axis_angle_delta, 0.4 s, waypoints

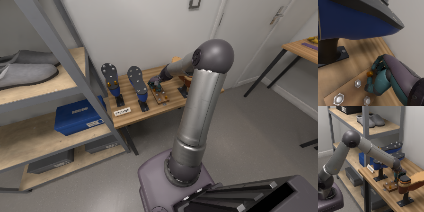R 575 -93 27, 0 0 -100, 88 48 0, 15, tips 17 26 107, 17 68 108, 6 44 74, -10 40 66, -21 39 60. Base. Camera 10 123 626, 56 -25 -79, -40 -91 0

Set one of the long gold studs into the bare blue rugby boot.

position: 0.0 -0.1 -1.3; rotation: -0.74 -0.62 0.27 0.1; gripper: 0.9; thumb: 0.1 0.5 0.0; index: 0.1 -0.5 0.0; middle: 0.0 0.0 0.0; ring: 0.0 0.0 0.0; little: 0.0 0.0 0.0
base: 0.0 0.0 0.0
